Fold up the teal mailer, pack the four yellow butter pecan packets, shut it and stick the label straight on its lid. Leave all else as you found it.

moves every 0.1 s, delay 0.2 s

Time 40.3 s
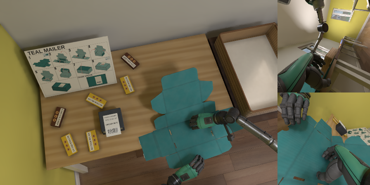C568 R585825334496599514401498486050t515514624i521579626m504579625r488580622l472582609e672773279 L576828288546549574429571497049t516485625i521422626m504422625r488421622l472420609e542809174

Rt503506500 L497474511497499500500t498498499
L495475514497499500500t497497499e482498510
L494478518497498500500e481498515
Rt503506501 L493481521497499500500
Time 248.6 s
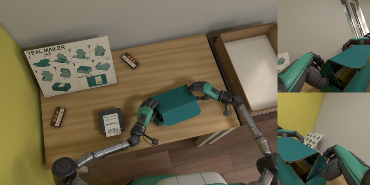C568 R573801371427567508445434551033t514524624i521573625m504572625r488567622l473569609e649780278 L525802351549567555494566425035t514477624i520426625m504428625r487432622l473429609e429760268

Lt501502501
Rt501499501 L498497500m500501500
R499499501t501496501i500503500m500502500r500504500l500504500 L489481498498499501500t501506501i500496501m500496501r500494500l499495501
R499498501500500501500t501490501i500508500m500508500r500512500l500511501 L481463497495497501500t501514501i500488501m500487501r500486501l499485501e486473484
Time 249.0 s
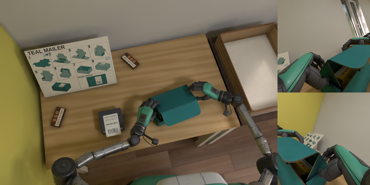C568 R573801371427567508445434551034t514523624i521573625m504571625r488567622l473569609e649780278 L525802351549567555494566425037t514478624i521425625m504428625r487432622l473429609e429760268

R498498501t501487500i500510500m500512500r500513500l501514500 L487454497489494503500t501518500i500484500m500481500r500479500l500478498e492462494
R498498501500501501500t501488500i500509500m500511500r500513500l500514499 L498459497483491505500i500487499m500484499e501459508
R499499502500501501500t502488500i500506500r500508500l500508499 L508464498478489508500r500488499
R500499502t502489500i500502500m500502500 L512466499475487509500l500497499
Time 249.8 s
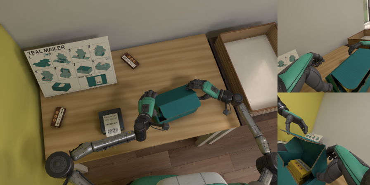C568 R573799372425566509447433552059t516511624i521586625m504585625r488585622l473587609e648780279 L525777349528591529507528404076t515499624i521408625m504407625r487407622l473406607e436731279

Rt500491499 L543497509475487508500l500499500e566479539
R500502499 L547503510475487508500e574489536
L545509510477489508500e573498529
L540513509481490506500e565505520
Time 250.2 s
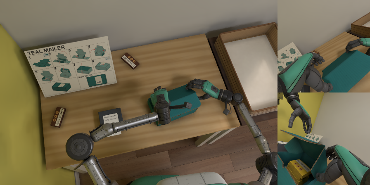C568 R573799372425566509447433551060t516510624i521585625m504585625r488585622l473587609e648780279 L539774351515599499523495403076t515499624i521408625m504407625r487407622l473407608e462722295

L528520506488493504500e545509512
L515526504
L505523502499499500500
Rt499492500
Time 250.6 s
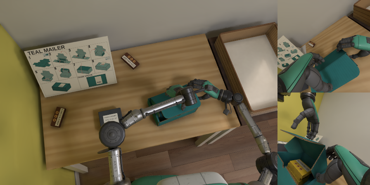C568 R573799372425566509447433551061t516509624i521585625m504585625r488585622l473587609e648780279 L553780353509597476536475410076t515499624i521408625m504407625r487407622l473406607e482725301

hold
hold
Lt501499500
L500502500502500501500t501496500i500504500m500504500r500504500l500501501
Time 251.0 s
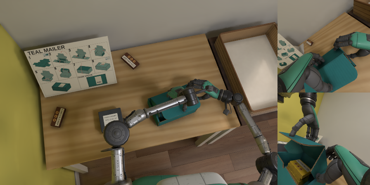C568 R573799372425566509447433551061t515509624i521585625m504585625r488585622l473587609e648780279 L554784353510597476536474410077t515499624i521408625m504407625r487407622l473406607e482727301

L500506497506500503500t501491501i500506501m500503501l500503501
Rt500492500 L500510495511501505500r500506500l500506502
L500510496515501506500t500491500i500505500m500502500r500506500l500506501
L500509497518500506500t500494500l499503500
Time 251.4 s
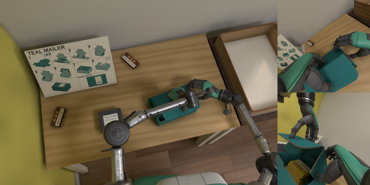C568 R573799372425566509447433551061t515509624i521585625m504585625r488585622l473587609e648780279 L554786352506598484536483408069t515495625i521412626m504410626r487411622l473411609e482726301

L500508498519500507500i499503500m500502500r500504500l499501499
L500508499519500507500t500494500i499504500m500503500r500504500l499500499e511492499
L500508500518500508500t500494500i500504500m500503500l499500498
L500507501519500508500t499494500i500504500m500503500r500503500
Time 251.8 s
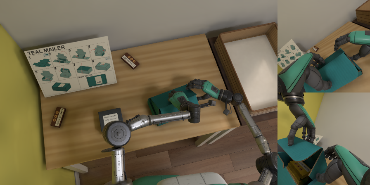C568 R573799372425566509447433551061t515509624i521585625m504585625r488585622l473587609e648780279 L554790352496599512536513408061t516491625i521416625m504413625r487418622l473419611e484724301

L500507501519500507500t499493500i500504500m500503500r500503500l499501498
L499507501519500507500m500504500r500503500l499501499
L499508501519500507500i500502500l500502500
L499509501519500508500
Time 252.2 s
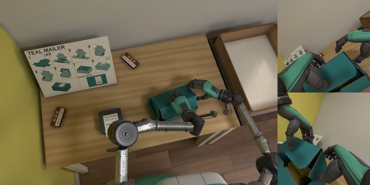C568 R573799372425566509447433551061t515509624i521585625m504585625r488585622l473587609e648780279 L553792353487593533534536413053t516487625i521420625m504416625r487421622l472419609e490723301

L500509501519500508500i500501500r500501500
L500508501518500507500e518518503
L500508500516500506500t500494499i500504500m500503500r500501500e512523504
L500507499512500504500m500504499r500505500l500504500e507523504
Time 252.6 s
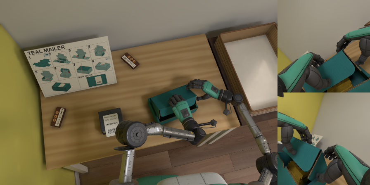C568 R573799372425566509447433551061t515509624i521585625m504585625r488585622l473587609e648780279 L553794354478580555529560425049t515484625i521421625m504418625r487422622l473420609e498727301

L501506498t500494499i500505499m500504499l500505500e503518503
L501506498502499501500i500506500m500504500r500501500l500505500e499516503
L501507498502499501500i500506499r500501499l500503500e501515502
L501509496504500502500t501495499e503517502
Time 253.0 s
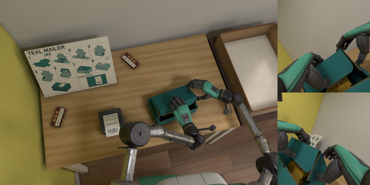C568 R573799372425566509447433551061t515509624i521585625m504585625r488585622l473587609e648780279 L553796353475573564527568432043t515481624i521424625m504423625r487424622l473425609e499734303

L502510496505500502500t501493499e506516501
L502513495505500502500t501492499i500506499m500502499l500501500e505518501
L502512494m500503499e504516500
L502512494500500500500i500507499l500501500e502515500
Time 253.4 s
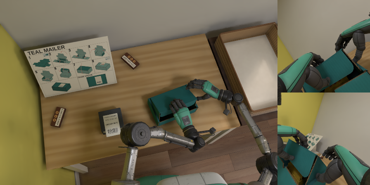C568 R573799372425566509447433551061t515509625i521585625m504585625r488585622l473587609e648780279 L554800351473568569525573437041t515479624i521424625m504423625r487424621l473427609e501740303

hold
L501504499
L500501500t500496500i500506500
Rt499493499 Lt500497500m500502500
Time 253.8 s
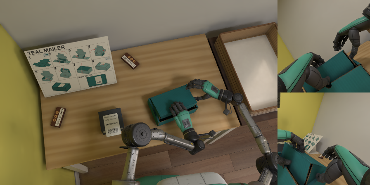C568 R573799372425566509447433551061t515509625i521585625m504585625r488585622l473587609e648780279 L554802350473568568525573436040t515479624i521424625m504424625r487424621l473427609e501744303

hold
hold
L502500496490499497500i500505499e487506502
Rt499494500 L504500491480499493500t500498500i500502500m500501500e478503503
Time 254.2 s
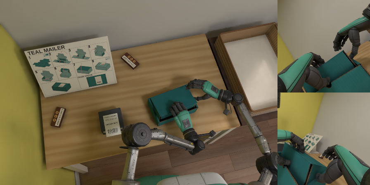C568 R573799372425566509447433552061t515509624i521585625m504585625r488585622l473587609e648780279 L554802350474568568525573436040t515480624i521425626m504424625r487425621l473427609e501744303

L504502490475500490500t500501500i500499500m500499500e477500502
R500501500 L504505491477500491500r500499500l500499500
R505495501t499495500 L503509493481500493500t500504500i500499500m500498500r500497500l500498500
R513487503 L502512495486500495500t500504500i500499500m500499500r500496500l500496500
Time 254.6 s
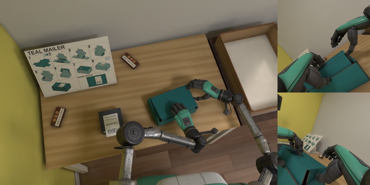C568 R573799372425566509447433552062t515508624i521585625m504585625r488585622l473587609e648780279 L556804346482587545533549419043t515480624i521422626m504421625r487424621l473427609e493744304

R527481509t499497500 L501512497491500496500t500505500i500497500m500498500r500495500l500495500
R537481514500501500500t500503500i500497500m500497500r500497500l500497500 L501511498494500497500t500508500i500493499m500494499r500493500l500491500
R542485518497504497500t500510500i500491500m500492500r500492500l500492500 L500511499496500498500t500507500i500493499m500493499
R539489518493507494500t501513500i500488500m500488500r500488500l500489500 L500510500497500499500t500505500i500497500m500494500
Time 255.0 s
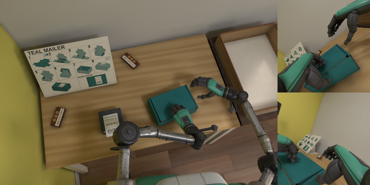C568 R582793375425566509447433552065t514505624i521584625m504584625r488584622l473586609e650777279 L557808344487594532535534413053t515485624i521418626m504417625r487419621l473421609e490747304

R526493515488513489500t500513500i500488500m500488500r500488500l500489500 L500507500l500496500
R512496512484517486500t500511500i500488500m500488500r500488500l500489500e516470498
R503497510482519483500t500510500i500488500m500488500r500488500l500489500 L499503500499500500500t500501500i500502500
R502497510481520483500t500510500i500489500m500489500r500492500l500489500
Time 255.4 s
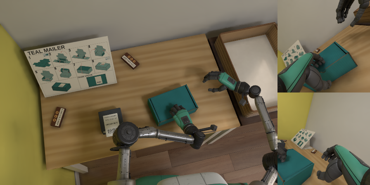C568 R593790381436576509449449569035t515519624i521570625m504570625r488570622l473573609e654768280 L557811343488595530535532412062t515490624i521414626m504412625r487415621l473414609e490749304

R501498510482521483500t500510500i500495500m500495500r500494500l500495500 Lm500500501
R502498511482521483500t500502500m500499500l500496500 Li499503500r500500501
R502498512481520483500t501505499i500496499m500497499 Li499504500
R503498512481521483500t500501500i500499500m500498500l500499500 Lm500501501
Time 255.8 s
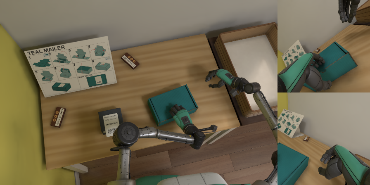C568 R595790384457590502462480591016t515530624i521561625m504561625r488561622l473563609e655755283 L557811343488595530535532412063t515491624i521414625m504412625r487415621l473413609e490749304

R503499512481521483500t500504500
R503499512482521482500t500501500i500499500 Li500504500
R502499513481520482500t501509498i500495499m500498499 Lm500501501
R501499512482519484500t500501500i500499500m499500500
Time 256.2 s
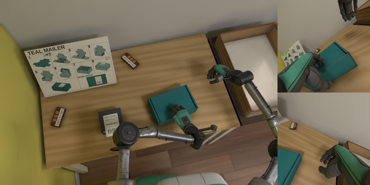C568 R597790388477596487489511599011t515532624i521559625m504559625r488560622l473562609e645747293 L557811343488595530535532412062t515491624i521415625m504412625r487415622l473413609e490749304

R500500507488512489500t500507498i500498499m500499499 Lm500502501
R500501502495505495500t499498501i500503500m500501500
L500503500
Ri500503501 Lm499502501
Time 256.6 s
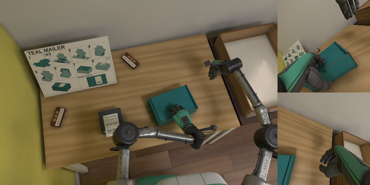C568 R598790391489596474510527596006t515537623i521557624m504558625r488560622l473562609e632743301 L557810343488595530535532412061t515491624i521416625m504413625r487415622l473413609e490749304

Lm499502501
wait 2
R498500500
Lm500503501
hold
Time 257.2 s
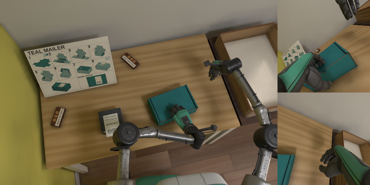C568 R598790391489596474509527596009t515535624i521559625m504559625r488560622l473562609e632743301 L557810343488595530535532412061t515491624i521417625m504413626r487415622l473413609e490749304

Li500501500
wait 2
L500493499t500495500i500505500m500506500r500505500l500505500
L499481498m500512499r500510500l500510500e496488501
L497472499t500495500i500505500m500511499r500505500l500504500e491483501
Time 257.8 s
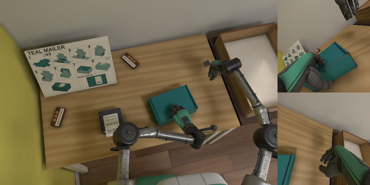C568 R597790391489596474509527596009t515535624i521559625m504559625r488560622l473562609e632743301 L557810343488595530535532412060t515491624i521417625m504413626r487415622l473414609e490748304

Re500497500 L491471498500502499500t500496500i500505500m500506500r500505500l500503500e485482500
L477472499501506500500t500496500m500502500l500502500
L461474501502509500500t500496500i500505500m500504500r500505500
L446478504503512500500t500496500i500504500l500503500
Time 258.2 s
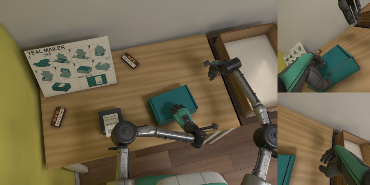C568 R597790391489596473509528596009t515535624i521559625m504559625r488560622l473562609e633742301 L555800343489595530534531411045t515485624i521424625m504425625r487423622l473421609e483741304

L437482507503514500500t500496500l500504500e420481472
L433489511503515500500t500499500i500501500m501500500e419487461
L433495514503516500500t500493499i500504499m500502499e421495450
L433501517503516500500t500499500i501500500m499500500e428505442
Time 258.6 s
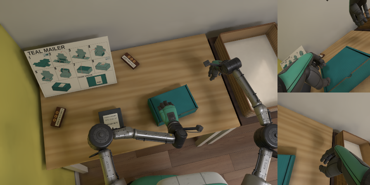C568 R597790391489596473509528596009t515535624i521559625m504559625r488560622l473562609e632742301 L534792345494593535518536408036t515480624i521429625m504429625r487427622l473425609e454735294

L432501519504516500500t500495500i500502500m500501500e435509434
L431502519504515500500t500501501i500498501m500499501e449512434
L431504519504515500500i500499500e460514436
L432503520504516500500e471513442
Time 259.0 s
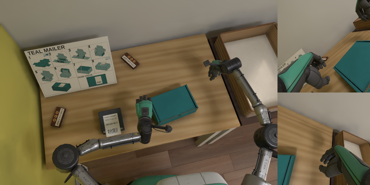C568 R597790391489596474509528596009t515535624i521559625m504559625r488560622l473562609e632742301 L507791352502591540497540409032t515476624i521430625m504429625r487427622l473426609e428737269

L437503519504515499500e482509456
L459502512503510499500
L483500505
hold
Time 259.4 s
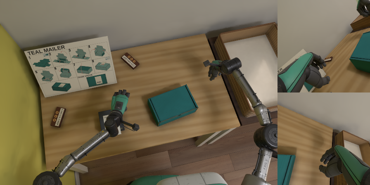C568 R597790391489596473509528596009t515535624i521559625m504559625r488560622l473562609e632742301 L481793359511589543479545413034t515478625i521429625m504428626r487428622l473426609e420741251

hold
hold
hold
hold
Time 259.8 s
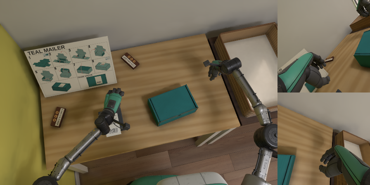C568 R597790391489596473509528596009t515535624i521559625m504559625r488560622l473562609e632742301 L479793360512589544477545414034t515478625i521429625m504428626r487428622l473426609e420741250

L501499499
hold
L500499499
hold
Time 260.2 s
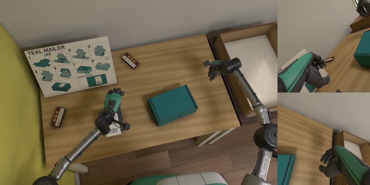C568 R597790391489596473509528596009t515535624i521559625m504559625r488560622l473562609e632742301 L479793360512589544477545414034t515478625i521429625m504428626r487428622l473426609e420741250

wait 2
B499498503
B496492511
B492482524
B487472537
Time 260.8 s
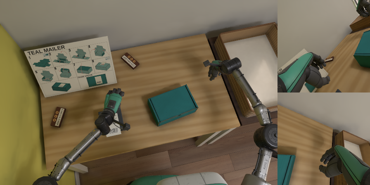C568 R597790391489596473509528596009t515535624i521559625m504559625r488560622l473562609e633742302 L479793359512589544478545414034t515478625i521429625m504428626r487428622l473426609e420741249

B484463549
B481456558
B480451565
B479448569
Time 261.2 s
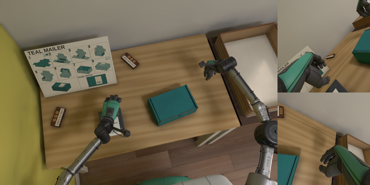C568 R590790391492596472498528596009t515535624i521559625m504559625r488560622l473562609e636742307 L476793346507589545487545412034t515478625i521429625m504428626r487428622l473426609e432741227

B479448570
B479449568
B480453563
B482458556
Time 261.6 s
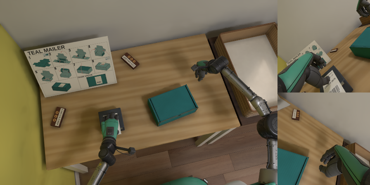C568 R578790389497596471480528594009t515535624i521559625m504559625r488560622l473562609e639742315 L475793324498589545504545411034t515478625i521429625m504428626r487428622l473426609e454741198

B485465547
B489474536
B493484523
B497493510
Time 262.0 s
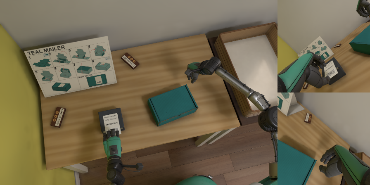C568 R569790386501596471466527590009t515535624i521559625m504559625r488560622l473562609e640742322 L477792306491589545517546413034t515478625i521429625m504428626r487428622l473426609e472741181

hold
hold
hold
hold
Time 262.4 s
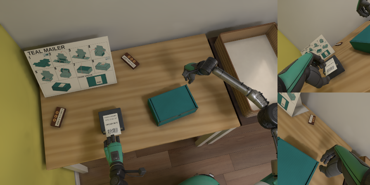C568 R567790386502596471464528589009t515535624i521559625m504559625r488560622l473562609e640742323 L477793303490589544520545413034t515478625i521429625m504428626r487428622l473426609e475741179

L501500500501500500500t500498500m500501500r500502500
L500506502506500501500t500496499i500501500r500503500l500502500
L498513503512500503500t500491498i500503499m500503499
L499518503516500504500t500499500i500502500m500502500
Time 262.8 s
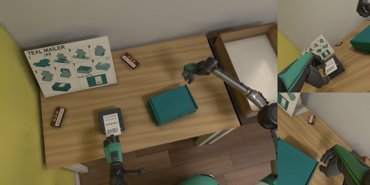C568 R567790386502596471464528589009t515535624i521559625m504559625r488560622l473562609e640742323 L477793303490589545520546414033t515477625i521429625m504429626r487429622l473426609e475742179

L499518503517500504500m500501500e501525498
L500517504517500504500t500504501e502528501
L499518505518500504500
L499521506521500504500
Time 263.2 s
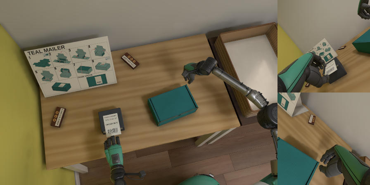C568 R567790386502596471464528589009t515535624i521559625m504559625r488560622l473562609e640742323 L476799306485577562517564425028t515474624i521431625m504431625r487430622l473428609e475752178

L499525507523500504500
L500523509522501504500
L499518512518501504500
L499511515512501503500
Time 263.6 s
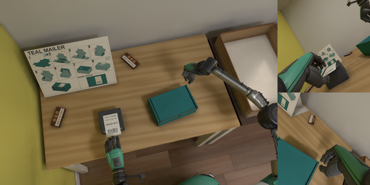C568 R567790385502596471464528589009t515535624i521559625m504559625r488560622l473562609e640742323 L475807309481555581513583446030t515476625i521431625m504431625r487430622l473428609e476763184

L498505517507500502500
L496501519505500501500
L496501518503500501500t500496500i500503500m500504500r500504500l499503500
L497500512t500494500i500504500m500505500r500506500l499504500
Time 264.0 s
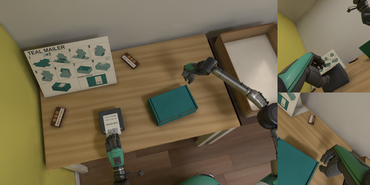C568 R567790386502596471464528589009t515535624i521559625m504559625r488560622l473562609e640742323 L474811316480541589509591460030t515476625i521431625m504431625r487430622l473428609e477769193

L499500504i500505500m500505500r500506500l500505500
L499500499500499500500t500495500i500505500m500505500r500506500l500506500
L500500499t500496500i500505500m500505500r500506500l500506500
Lt500495500i500505500m500506500r500506500l500506500
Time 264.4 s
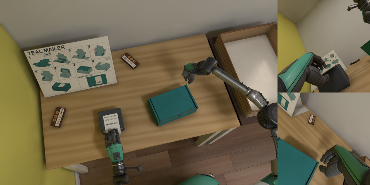C568 R567790386502596471464528589009t515535624i521559625m504559625r488560622l473562609e640742323 L473811319480539590508592462019t515470625i521436625m504436625r487436622l472433609e478771196

Lt500495500i500505500m500506500r500506499l500506500
Lt500495500i500505500m500506500r500506499l500506500
Lt500495500i500505500m500506500r500506500l500506500
Lt500495500i500505500m500506500l500506500
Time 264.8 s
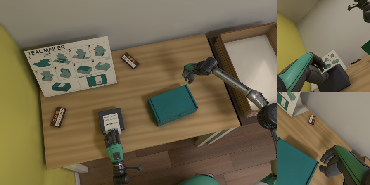C568 R567790386502596471464528589009t515535624i521559625m504559625r488560622l473562609e640742323 L473811319480539590509592462007t515465625i521442625m504443626r487444622l472441610e478771196

Lt500495500i500505500
Lt500496498i500501499m500502498r500502499l500504500
L500500500t501490496i499503498m500503497r501503499
Lt501485494i499505497m500505497
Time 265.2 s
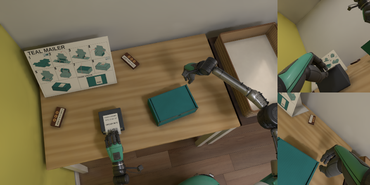C568 R567790385502596471464528589009t515535624i521559625m504559625r488560622l473562609e640742323 L473811319480539590509592462000t515462625i521447626m504447627r487448622l472447610e478771196

Li499506498
hold
Li500506498m501506497r500503498l500501500
hold
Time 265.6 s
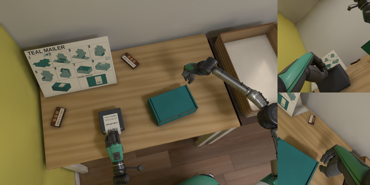C568 R567790386502596471464528589009t515535624i521559625m504559625r488560622l473562609e640742323 L473811319479539590508592462000t515460624i520447625m503447626r488448622l472449610e478771196

hold
L500494498
L501487497
L501481496
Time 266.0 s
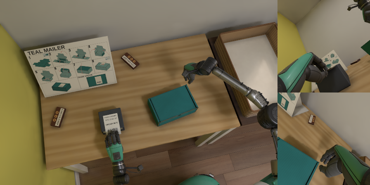C568 R567790386502596471464528589009t515535624i521559625m504559625r488560622l473562609e640742323 L473811319479539590508592462000t515459624i521447625m504447626r487448621l472450610e478770196

L502478495
L502472494t501493498m500503499r500499501
L504465492t500495498i499505498m500502499
L505457489e495478480
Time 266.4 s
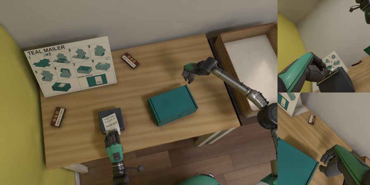C568 R567790385502596471464528589009t515535624i521559625m504559625r488560622l473562609e640742323 L474804318479539590509592462000t515457623i521447625m504449624r488451620l472450610e477767191

L505454488
L503469492t501494498m500501500r500501500
L501487497
hold
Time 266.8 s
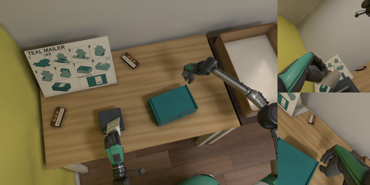C568 R567790386502596471464528589009t515535624i521559625m504559625r488560622l473562609e640742323 L476786313479539590509592462000t515458623i520447625m504449624r487450621l472450610e475759183

hold
hold
hold
hold
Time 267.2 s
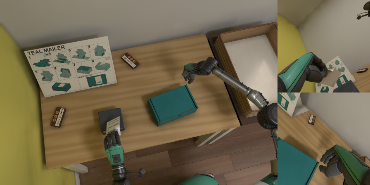C568 R567790386502596471464528589009t515535624i521559625m504559625r488560622l473562609e640742323 L475786313480539590509592462000t515458623i520447625m504449625r487451621l472450610e475759183

L500499499
hold
hold
hold
